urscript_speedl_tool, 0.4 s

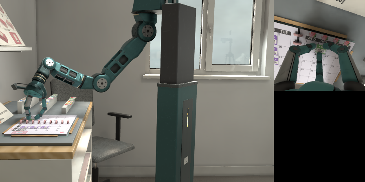R -472 303 1482, -18 98 -2, 19 6 98, 26, tips 0 -21 152, 18 10 152, -19 11 152. Base. Camera 1205, 0 12 99, 100 -2 0

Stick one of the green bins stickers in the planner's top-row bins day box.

speedl(in_tool([0.017, 0.002, 0.029, 0.03, 0.17, 0.10]), a=5)
rq_move(212)
set_thumb([0.000, 0.000, 0.000])
set_index([0.000, 0.000, 0.000])
set_middle([0.002, -0.003, 0.001])
set_base([0.000, 0.000, 0.000])
